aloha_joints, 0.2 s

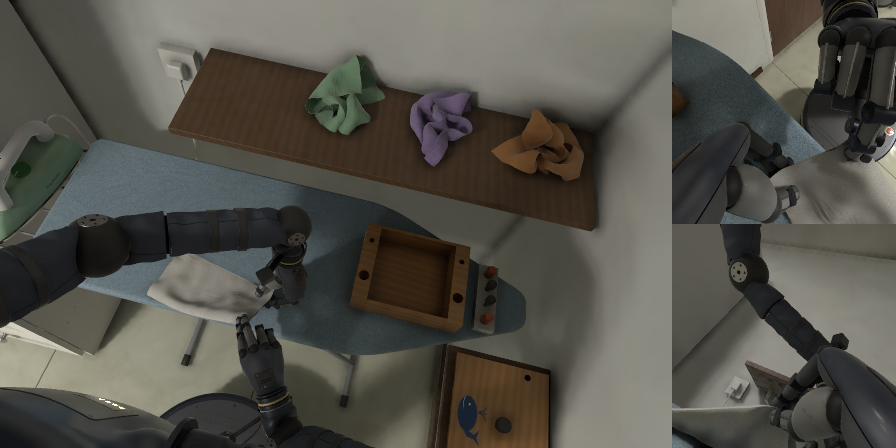R joints 10 43 -89 92 -123 -76 145, 326 -78 958, 80 54 -24, 20 13 97, 0, tips 13 36 125, 18 49 125, 7 50 127, -10 43 56, -22 41 51. L joints 56 -15 -86 46 73 -87 -38, 402 -97 911, -15 62 -77, 32 77 55, 2, tips 15 -35 124, 24 -53 126, 7 -51 126, -10 -40 66, -21 -39 59. Torso joints 868. Base. Camera 120 -253 1833, 47 5 -88, 22 -97 7
[0.981, -0.258, -1.499, 0.809, 1.268, -1.518, -0.666, 0.02, 0.015, -0.035, 0.124, 0.024, -0.053, 0.126, 0.007, -0.051, 0.126, -0.010, -0.040, 0.066, -0.021, -0.039, 0.059, 0.170, 0.742, -1.549, 1.609, -2.148, -1.325, 2.529, 0.00, 0.013, 0.036, 0.125, 0.018, 0.049, 0.125, 0.007, 0.050, 0.127, -0.010, 0.043, 0.056, -0.022, 0.041, 0.051, 0.868, 0.000, 0.000, 0.000]

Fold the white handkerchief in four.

[0.979, -0.268, -1.499, 0.793, 1.267, -1.515, -0.671, 0.00, 0.015, -0.040, 0.124, 0.024, -0.047, 0.125, 0.007, -0.047, 0.125, -0.010, -0.040, 0.066, -0.021, -0.039, 0.060, 0.170, 0.742, -1.549, 1.609, -2.148, -1.326, 2.529, 0.00, 0.018, 0.067, 0.113, 0.020, 0.036, 0.120, 0.005, 0.035, 0.118, -0.010, 0.044, 0.055, -0.021, 0.041, 0.051, 0.868, 0.000, 0.000, 0.000]
